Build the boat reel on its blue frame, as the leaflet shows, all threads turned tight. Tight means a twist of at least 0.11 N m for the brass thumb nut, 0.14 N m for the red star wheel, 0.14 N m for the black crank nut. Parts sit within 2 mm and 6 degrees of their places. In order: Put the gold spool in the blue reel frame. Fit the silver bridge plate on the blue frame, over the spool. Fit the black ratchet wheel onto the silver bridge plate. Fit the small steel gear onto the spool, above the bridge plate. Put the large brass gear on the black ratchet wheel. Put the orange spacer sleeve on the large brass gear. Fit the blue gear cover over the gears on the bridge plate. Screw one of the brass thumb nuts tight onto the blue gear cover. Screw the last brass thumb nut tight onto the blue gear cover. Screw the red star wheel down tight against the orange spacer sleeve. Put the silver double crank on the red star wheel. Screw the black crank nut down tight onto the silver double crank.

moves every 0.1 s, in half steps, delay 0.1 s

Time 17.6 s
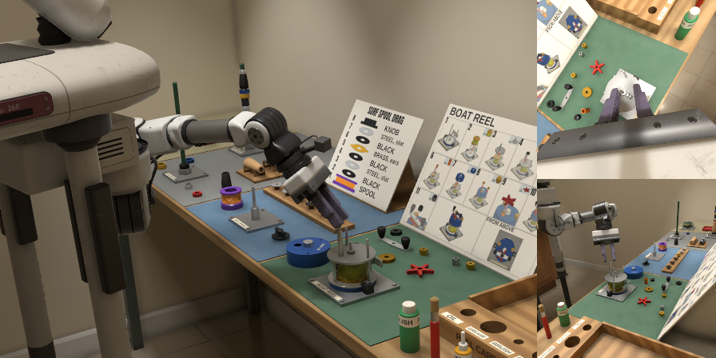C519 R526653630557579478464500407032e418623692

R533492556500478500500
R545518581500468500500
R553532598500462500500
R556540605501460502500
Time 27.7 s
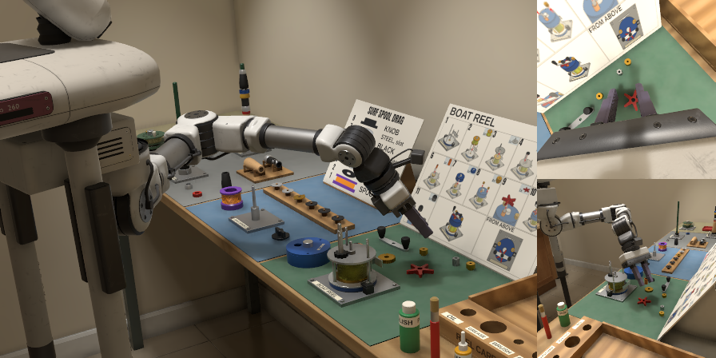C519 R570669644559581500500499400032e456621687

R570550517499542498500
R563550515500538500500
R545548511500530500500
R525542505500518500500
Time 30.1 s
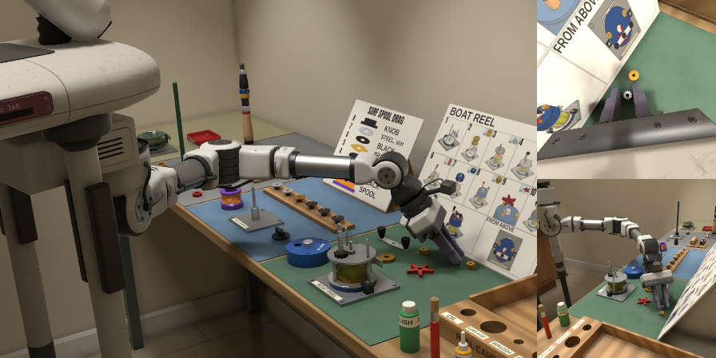C519 R586687648556580480468499405012e466636682

hold
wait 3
R495484498500496500500
R486466497500490500500
R465450492502482499500
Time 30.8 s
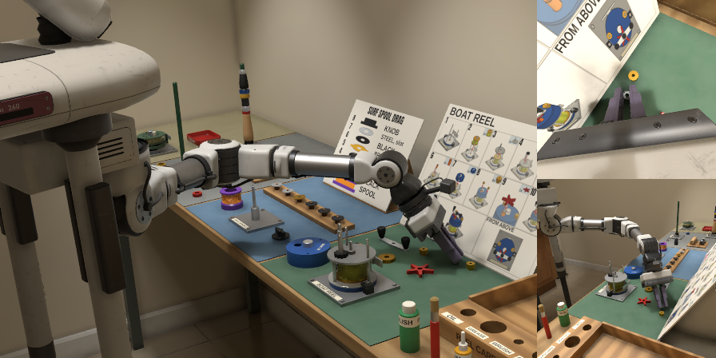C519 R586685648556580481469499405012e466635682

R444444487502474499500
R427442480500468500500
R418442479500464500500
R413444477500462500500
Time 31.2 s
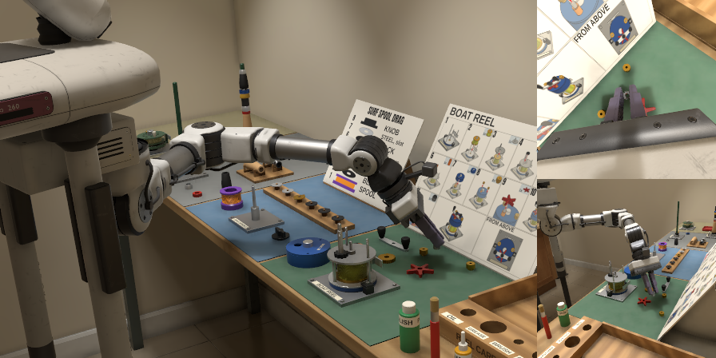C519 R574674645559580492487499401012e458627686

R410446476500462500500
R407448475498464501500
R406450475498464501500
R405452473500462500500
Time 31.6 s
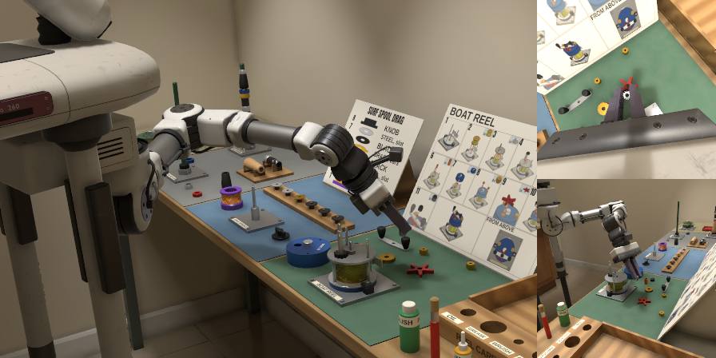C519 R555664640559581507513499401012e449617689

R405456473500462500500
R412464475500466500500
R423476482499472503500
R446498486499480503500
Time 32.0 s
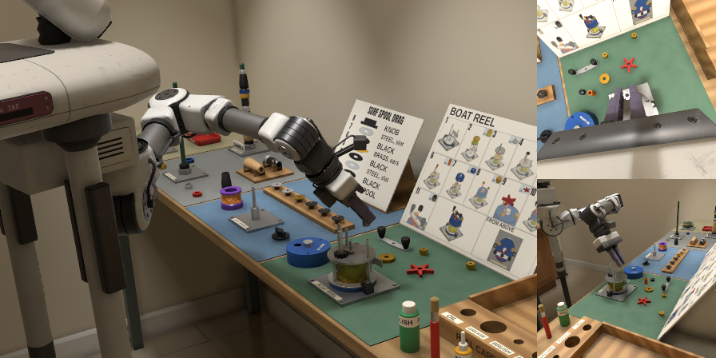C519 R537656635556580521536499407012e443608689

R467518491499486503500
R483532495
R495534498
R499524498
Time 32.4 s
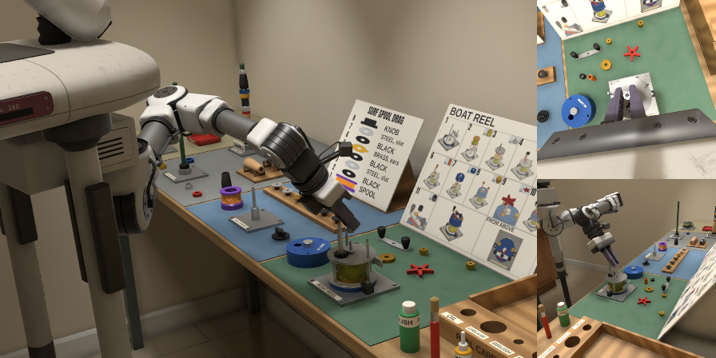C519 R531659634553581525544499410012e442607688

hold
hold
hold
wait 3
R501506502
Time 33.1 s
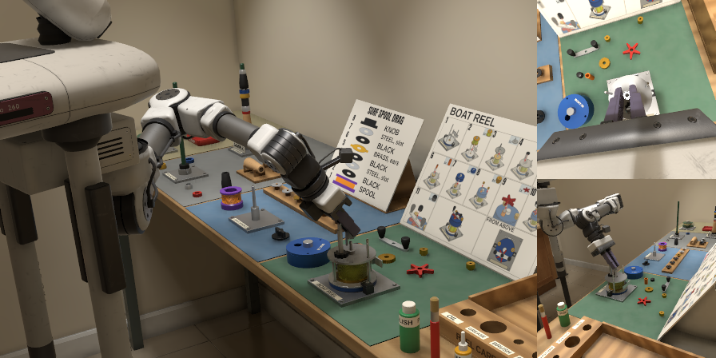C519 R531661634553581525544499410012e443608689

R501512502
R500514500
R499514498
R500518500
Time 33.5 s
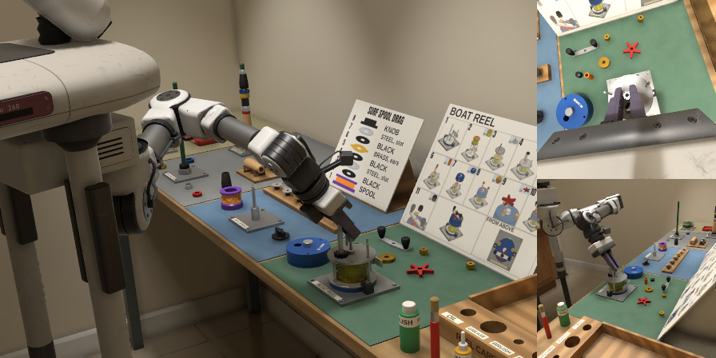C519 R531663634553581525544499410012e443610689

R500524500500500500497
R500520500
R500514500500500500507
R498508501
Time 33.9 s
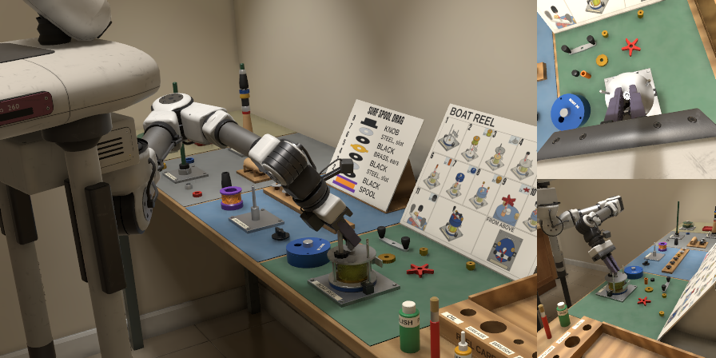C519 R531667634553581525544499410012e444612689

hold
hold
R500502500
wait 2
R500502500500498500510
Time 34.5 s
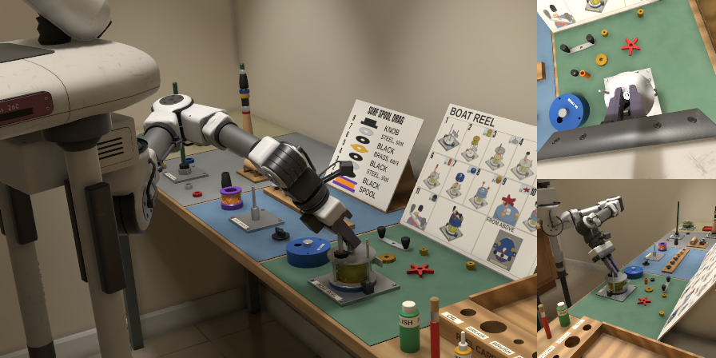C519 R531668634553581525544499410012e444612689

R500502500500498500509
R500502500500500500500
hold
hold
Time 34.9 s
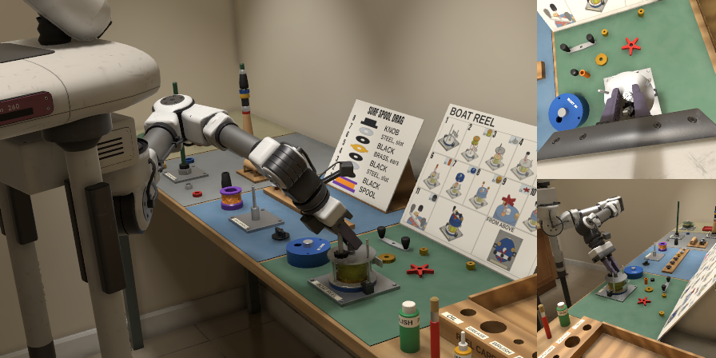C519 R531668634553581525544499410021e444612689

hold
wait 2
R500474500
R501448502500500500533
R505436507500502500500
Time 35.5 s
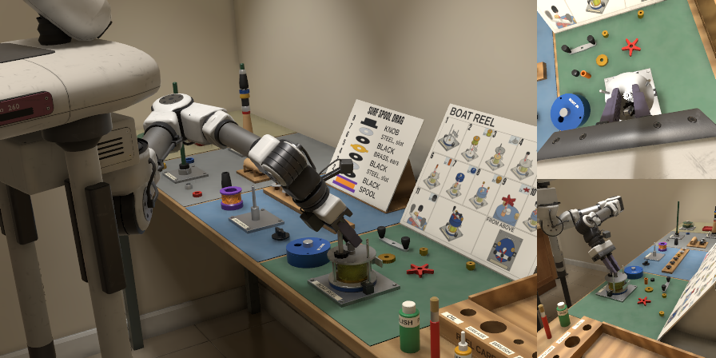C519 R531665634553581525544499410021e444611689

R512446515500508500500
R528474536501516502500
R543504559501524502500
R558532575499530503500
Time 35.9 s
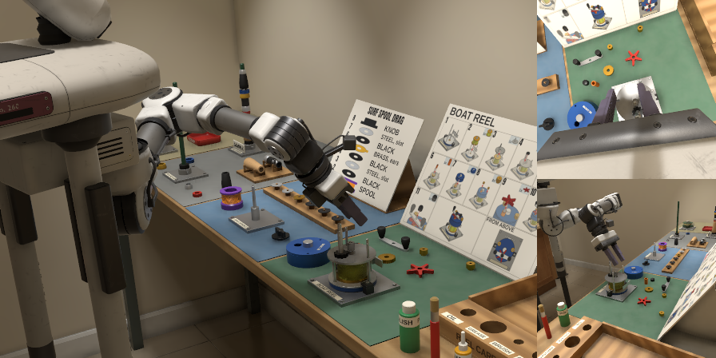C519 R535657638554581522537500407045e440608689

R562546581499534503500
R562556581499536503500
R558560577500536500500
R545562558500532500500
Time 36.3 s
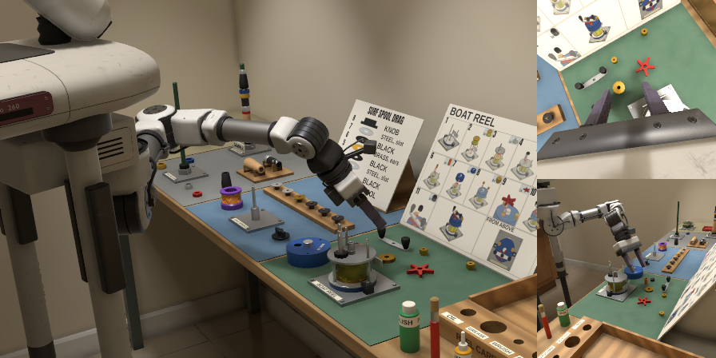C519 R547665654556582508515499401054e434617691

R529560538500524500500
R513558519
R505558507500504500500
R500556500
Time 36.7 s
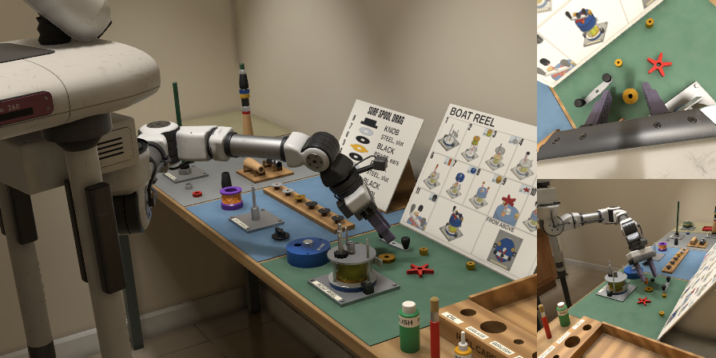C519 R552679661557582500501499400054e434628692

R499548498
R499528498
R500512500
hold
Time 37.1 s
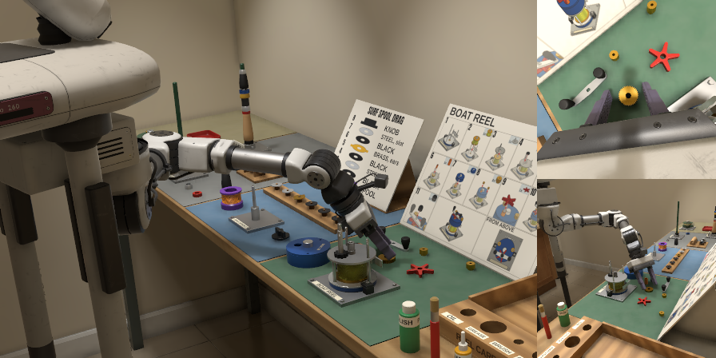C519 R552685661557582500501499400054e434631692

hold
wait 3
R499506498
R499512498
R499516498
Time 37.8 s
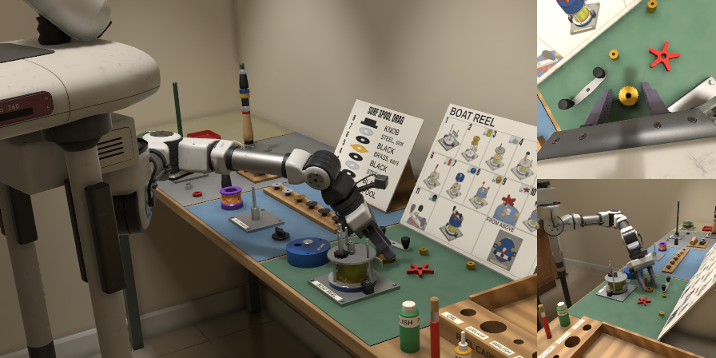C519 R552686661557582500501499400054e434631692

R500514500
R500510500
hold
hold
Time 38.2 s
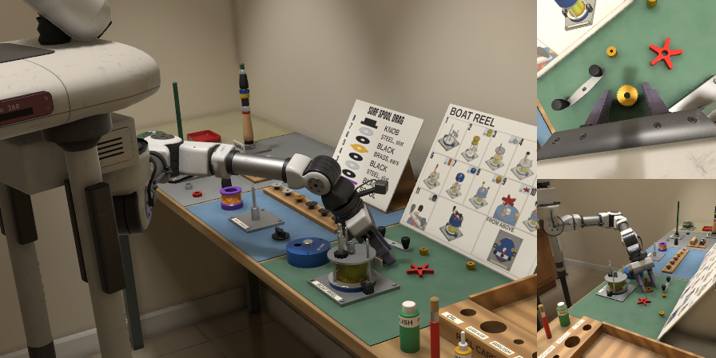C519 R552688661557582500501499400054e434633692

R500500500500500500460
R500500500500500500460
R500500500500500500460
hold
R500500500500500500460
R500500500500500500465
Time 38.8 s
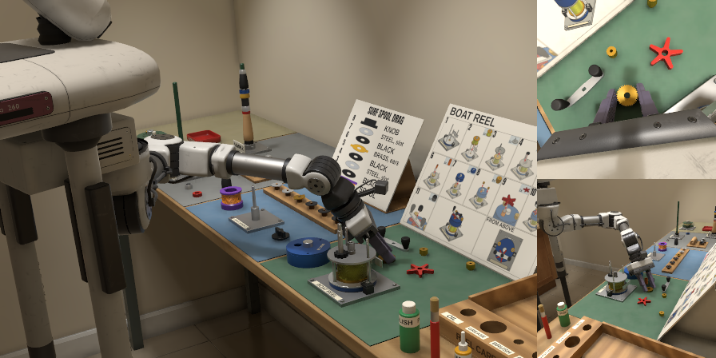C519 R552688661557582500501499400033e434633692

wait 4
R500476500
R500452500
R500426500
R499418496500496500500
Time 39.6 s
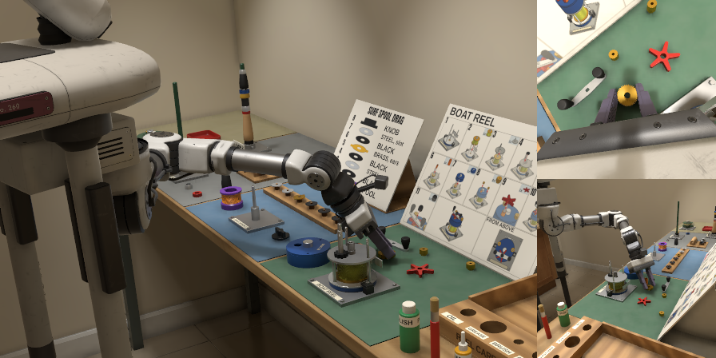C519 R552684661557582500501499400033e434631692

R490422489500486500500
R478438476500476500500
R468448465500468500500
R463450458500464500500
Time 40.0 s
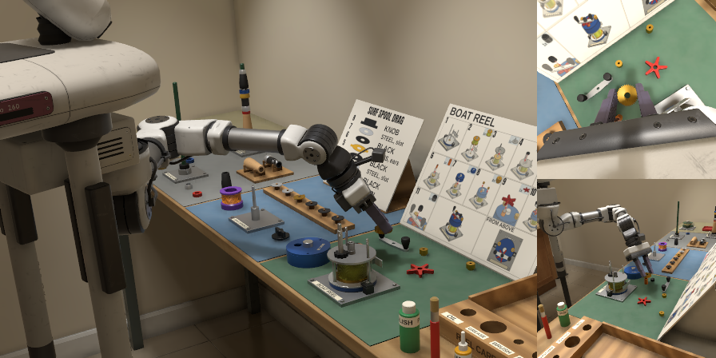C519 R549668658557582506512499401033e434620692

R459450453500462500500
R456452450500460500500
R455456448500460500500
R453458447500460500500
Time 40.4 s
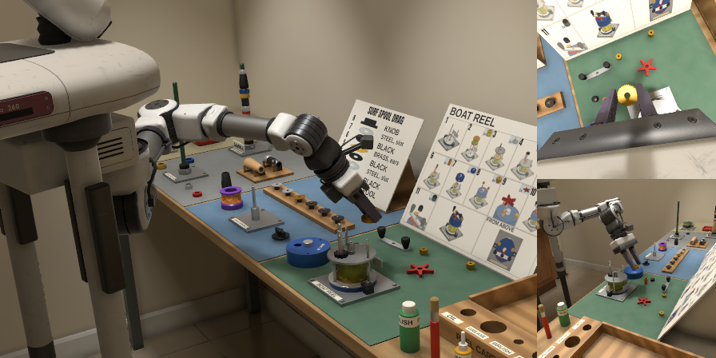C519 R541659648553582521538499407033e438610690

R452460445500462500500
R452464445500462500500e544442475
R453470447499464503500
R457480452499466503500
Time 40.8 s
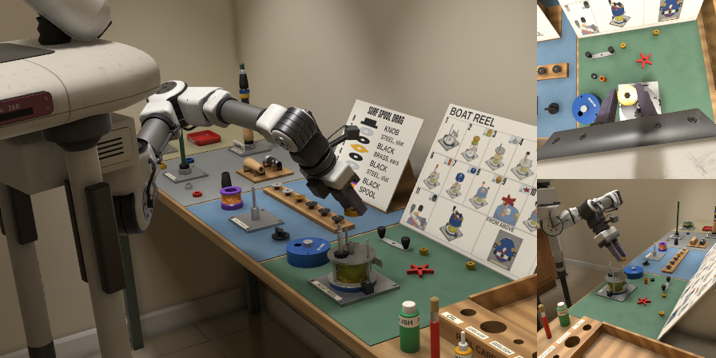C519 R531651638546582534561499420033e447600685

R468500465500476500500
R482514481500486500500
R493516492
R499508498
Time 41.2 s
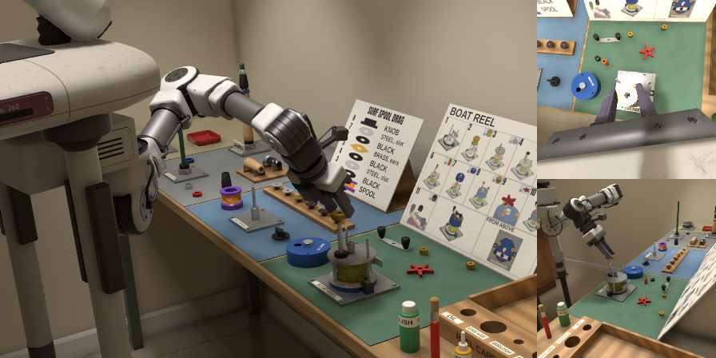C519 R525651632539583540572500430033e452597683

hold
R500502500
hold
R500500500
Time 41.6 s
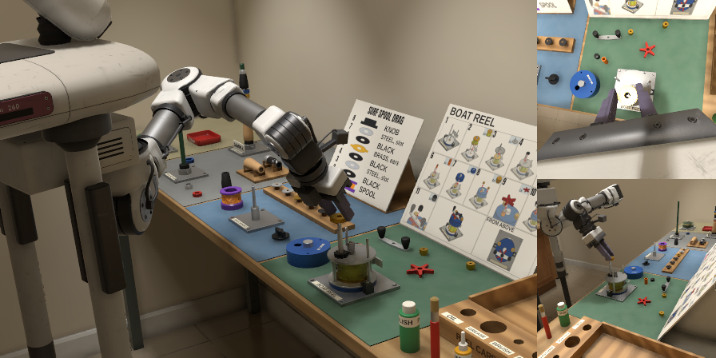C519 R525652632539583540572500430033e452597683

R500498500500498500500
hold
R500500500
hold
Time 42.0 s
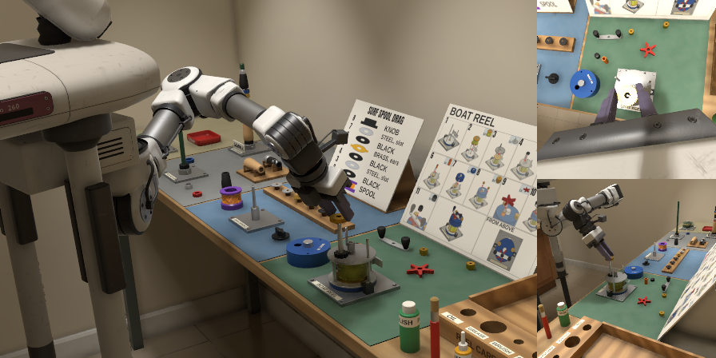C519 R525652632539583541572500431033e452597683

hold
R499510498
R499520498
R499526498
R500522500
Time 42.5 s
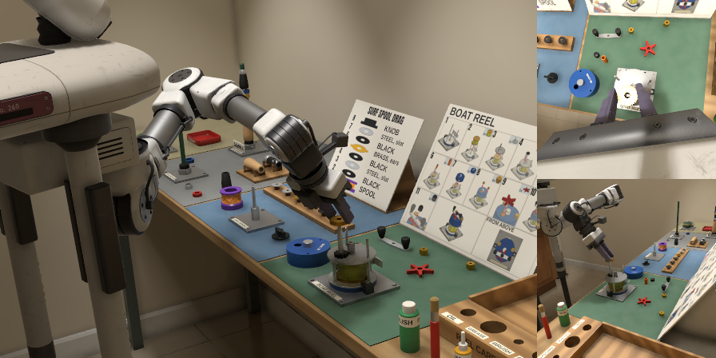C519 R525654631539583541572500431033e453597683

R500518500
R500518500
R500526500
R500536500
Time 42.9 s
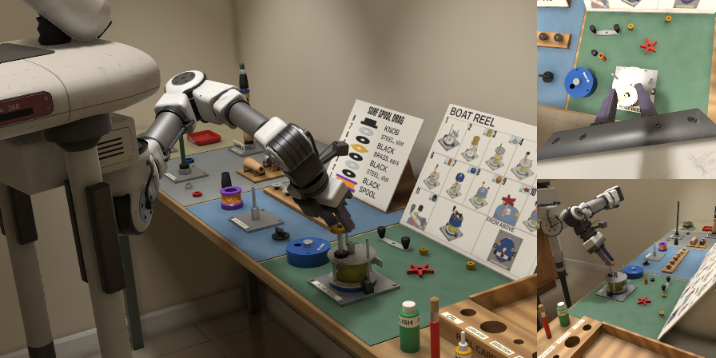C519 R525659631539583541572500431033e454600683

R500544500
R500544500
R500534500
R500522500
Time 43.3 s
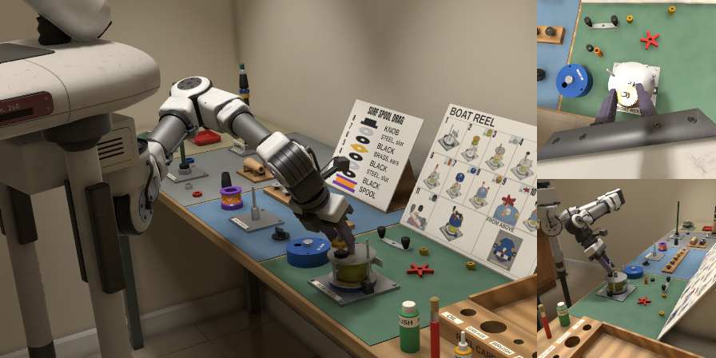C519 R525666632539583541572500431033e456603683

R500510500
hold
hold
R500502500500500500512
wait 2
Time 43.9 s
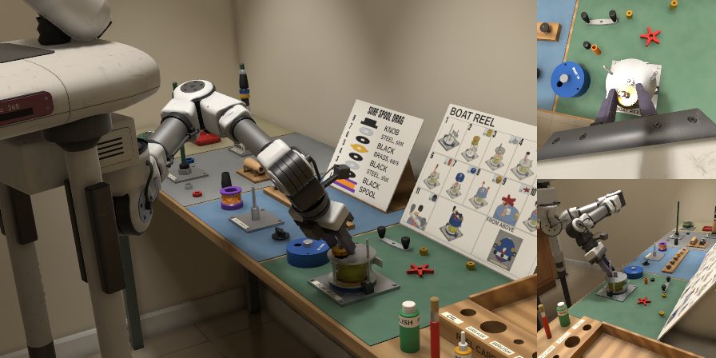C519 R525669632539583541572500431033e456604684

hold
hold
hold
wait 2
R500476500
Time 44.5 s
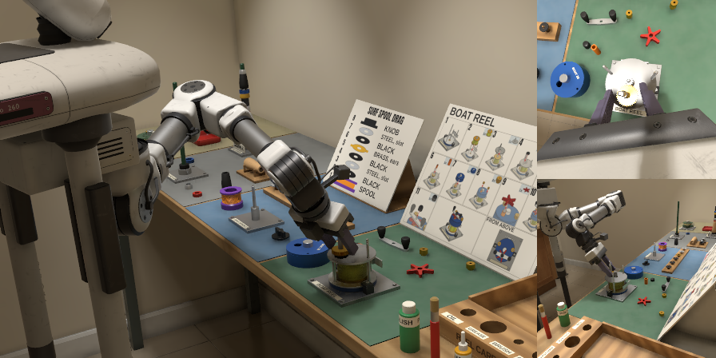C519 R525669632539583541572500431045e457604684

R500450500
R500424500
R501416502500500500490
R503426509500502500500
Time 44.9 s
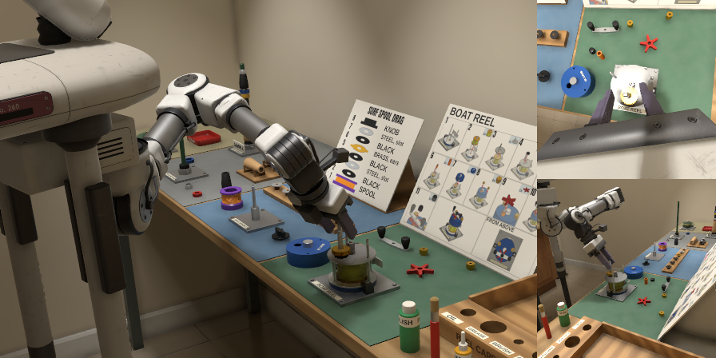C519 R525659631539583540572500431045e454600683

R508446521500504500500
R514474544500508500500
R522496564500510500500
R527516584500512500500
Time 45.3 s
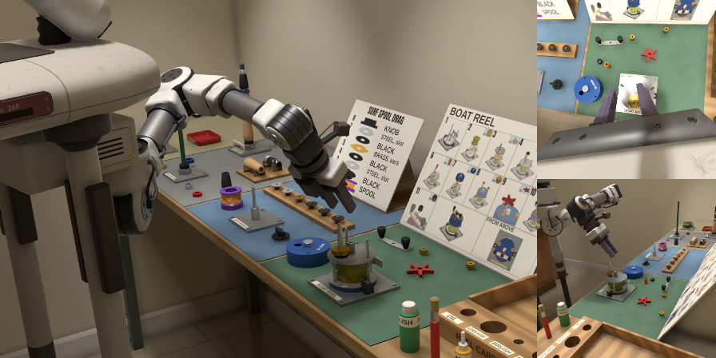C519 R527649637540583539570500428035e448597684

R530532593500514500500
R531546595500516500500
R529558590500516500500
R527568579500516500500
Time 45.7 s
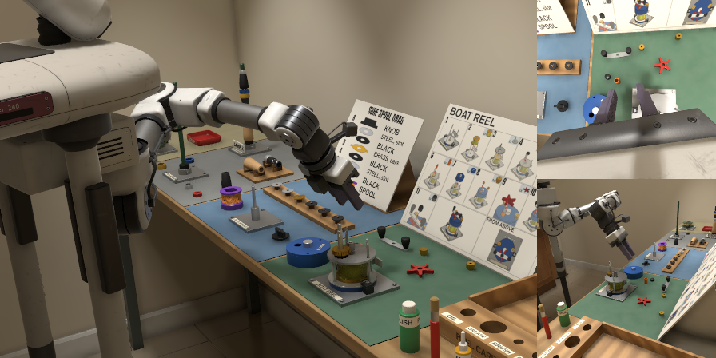C519 R534658657544583534561500421035e434607690

R524578570500516500500
R518584553500514500500
R512584534500512500500
R506568515500508500500
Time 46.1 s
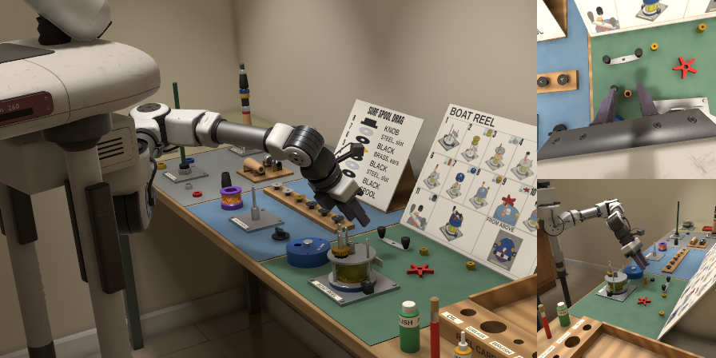C519 R538674669547583529553499415035e430618692

R501550504
R499528498
hold
R500502500
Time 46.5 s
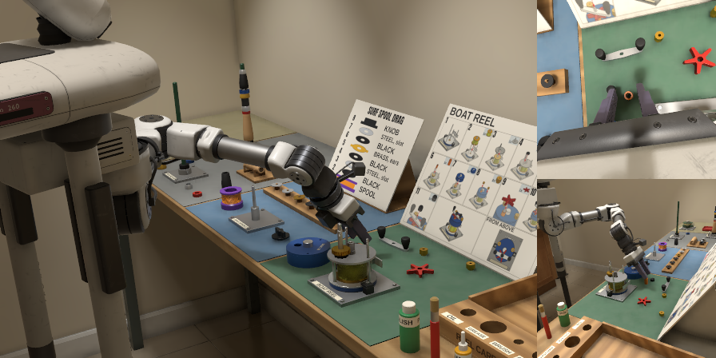C519 R538680669548583528552499414035e430622692

hold
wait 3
R500514500499502498500
R500528500
R500534500
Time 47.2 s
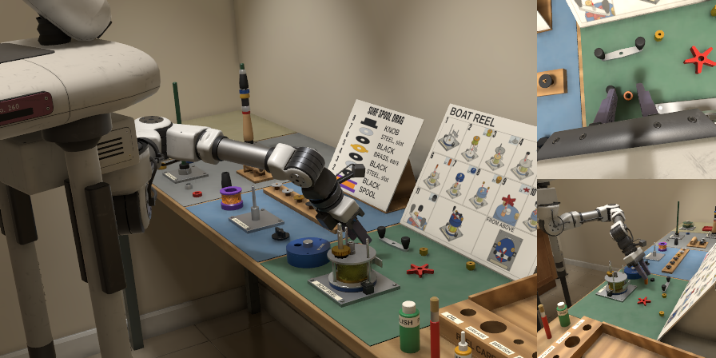C519 R538682669549583528551499414035e429623692

R500526500
R500514500
R499506498
hold
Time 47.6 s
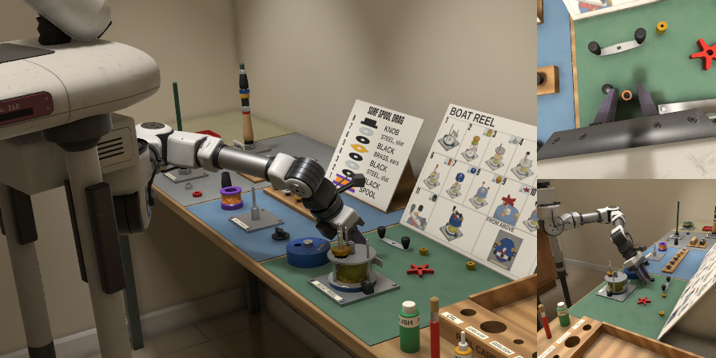C519 R538687669549583528551499414035e429626692

R500500500500500500465
hold
hold
hold
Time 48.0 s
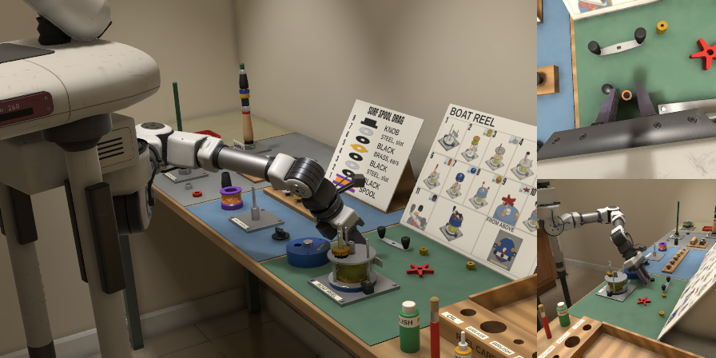C519 R538687669549583528551499414024e429626692

hold
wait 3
R500476500
R500450500
R500424500
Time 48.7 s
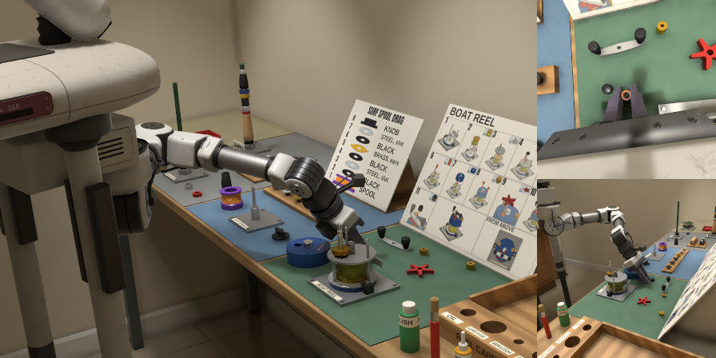C519 R538685669549583528551499414015e429626692

R499414498
R497420491500496500500
R494434479500494500500
R486442456500488500500
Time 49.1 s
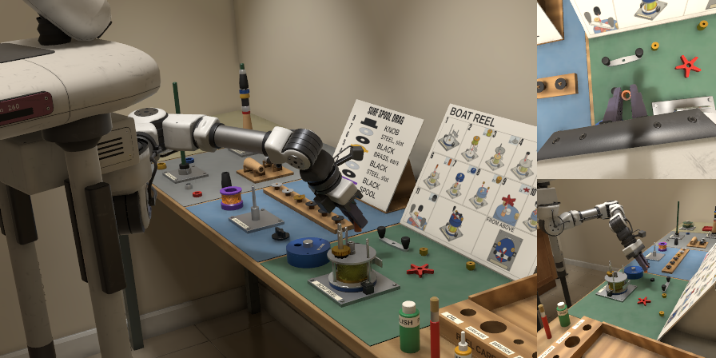C519 R538670669549583528552499414015e428617692

R480440435500486500500
R474440418501484502500e539440485
R470444413501482502500e549442482
R468448407501480502500e556444479
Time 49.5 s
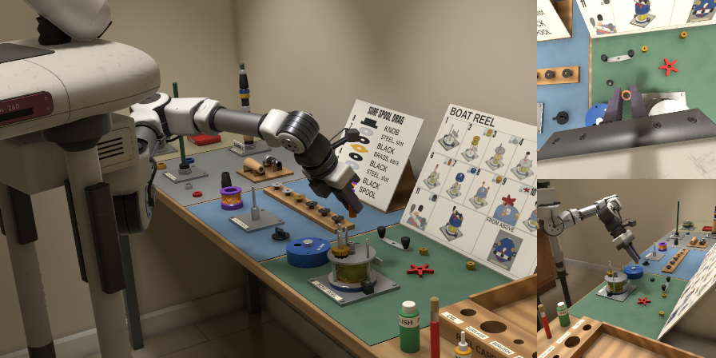C519 R533657655545583533560499420015e436605689

R470454407500482500500e561450475
R472464412500484500500
R476478424500486500500
R483498449498490501500
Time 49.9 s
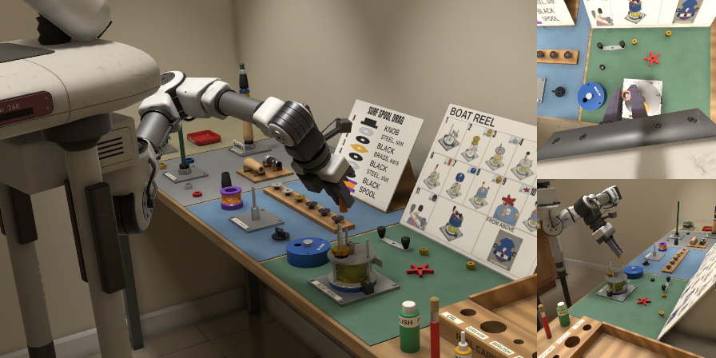C519 R528649639541583538569500427015e445598685

R491516471498494501500
R496518489
R499510496
hold
